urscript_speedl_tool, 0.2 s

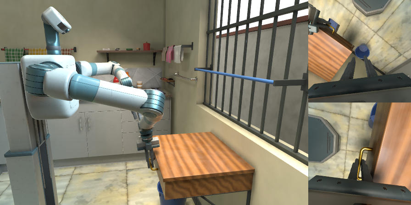R -25 634 1060, 10 99 1, 98 -10 17, 12. L -118 421 1337, 27 96 5, -79 19 59, 34. Base. Camera 1372, 0 23 97, 100 1 0

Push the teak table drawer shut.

speedl(in_tool([-0.001, 0.003, 0.006, -0.18, 0.04, 0.01]), a=5) # right
rq_move(202) # right
speedl(in_tool([0.000, 0.000, 0.000, 0.00, 0.00, 0.00]), a=5) # left
rq_move(188) # left
set_base([0.000, 0.000, 0.00])
